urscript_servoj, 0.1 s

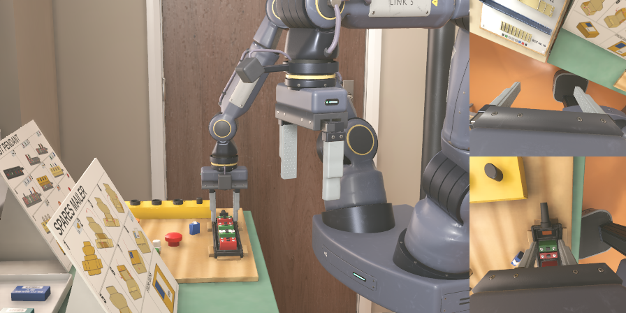R joints -3 17 -40 126 -11 29 81, 298 -374 45, 0 0 -100, -95 30 0, 43. L joints 6 14 -2 74 -19 90 -9, 449 369 317, 0 0 -100, 0 -100 0, 110. Torso joints 486. Base. Camera 841 1131 523, -35 -92 -20, -93 36 0
servoj([-0.0456, 0.3002, -0.7009, 2.2060, -0.1885, 0.5037, 1.4199]) # right
rq_move(156) # right
servoj([0.1057, 0.2388, -0.0393, 1.2838, -0.3363, 1.5679, -0.1511]) # left
rq_move(0) # left
set_torso([0.486])
set_base([0.000, 0.000, 0.0000])

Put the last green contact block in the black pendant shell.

servoj([-0.0542, 0.2915, -0.7061, 2.2056, -0.1949, 0.5132, 1.4255]) # right
rq_move(140) # right
set_base([0.000, 0.000, 0.0001])
